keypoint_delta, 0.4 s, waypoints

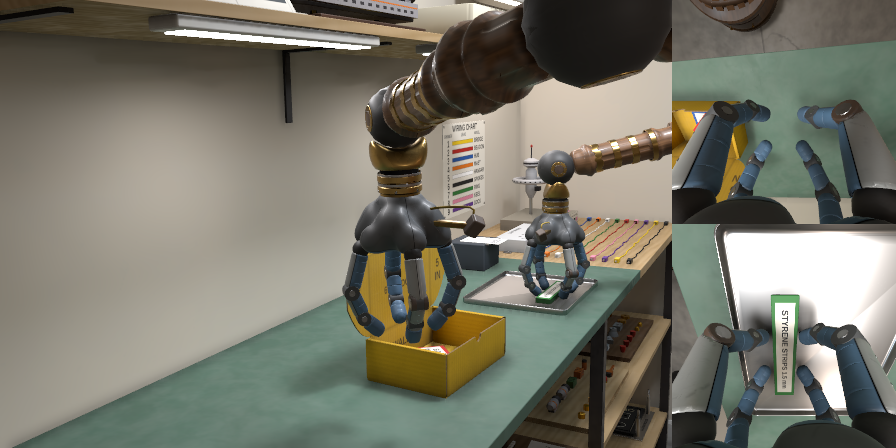R 500 449 1659, 0 100 0, -22 0 97, 65, tips 0 -42 179, 42 0 179, 0 42 178, -42 0 178. L 87 304 972, 3 100 4, 14 4 -99, 60, tips 0 40 179, 40 0 179, 0 -40 179, -40 0 179. Base. Camera 472, -1 17 99, 100 3 0

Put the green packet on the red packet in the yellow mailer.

R500501499498500511502500492t500506500i495500500m500496501r504500501 L500500500499500504500500496t500500500i500499500m500500500r500500500 B500500500
